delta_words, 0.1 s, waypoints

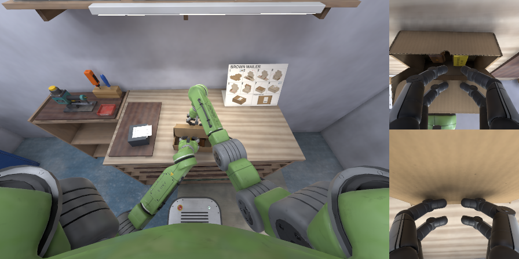R 18 665 483, 0 100 6, -100 0 6, 23, tips 18 -19 130, 18 20 130, -18 20 131, -18 -20 131. L -26 648 346, 4 71 71, -100 0 6, 24, tips 19 20 147, 18 -20 147, -18 -19 147, -18 20 146. Base. Head 0 57. Camera 774, 0 84 55, 100 0 0

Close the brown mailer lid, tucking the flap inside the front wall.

R right 1 down 5 near 4 tipaway 1 open 3t500499500i500502501m500500500r500500500 L down 6 near 2 tipaway 0 open 1t500500500i500500500m500498500r500500500 B500500500 E500500
